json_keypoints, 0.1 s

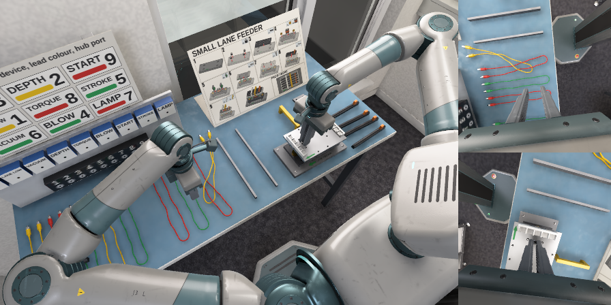R 449 -159 968, 0 0 -100, 100 9 0, 8. L 450 277 1039, 0 0 -100, -100 0 0, 32. Base. Camera 96 315 1775, 47 -23 -85, -50 -87 -4
{"right": {"points": [449.6, -158.8, 1088.2, 435.0, -160.2, 968.3, 463.3, -157.6, 968.2]}, "left": {"points": [449.6, 277.5, 1159.1, 423.7, 277.2, 1039.1, 475.5, 277.5, 1039.1]}, "base": [0.0, 0.0, 0.000]}

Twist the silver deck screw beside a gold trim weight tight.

{"right": {"points": [445.6, -158.2, 1088.5, 437.4, -152.6, 968.5, 453.9, -163.9, 968.5]}, "left": {"points": [449.7, 277.5, 1159.1, 423.9, 277.2, 1039.1, 475.6, 277.5, 1039.1]}, "base": [0.1, 0.0, 0.000]}
